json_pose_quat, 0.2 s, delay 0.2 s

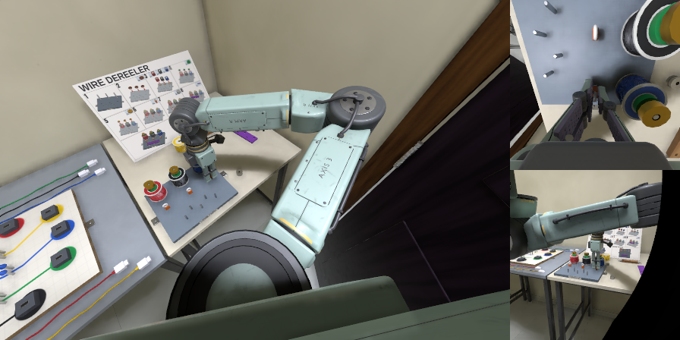R 607 90 825, 0 0 -100, 84 55 0, 7. Base. Head -10 54. Camera 228 -12 1337, 58 -10 -81, -17 -99 0
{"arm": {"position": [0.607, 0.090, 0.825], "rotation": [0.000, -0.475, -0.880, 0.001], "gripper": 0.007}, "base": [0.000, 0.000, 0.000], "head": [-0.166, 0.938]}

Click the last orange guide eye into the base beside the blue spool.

{"arm": {"position": [0.607, 0.089, 0.816], "gripper": 0.000}}
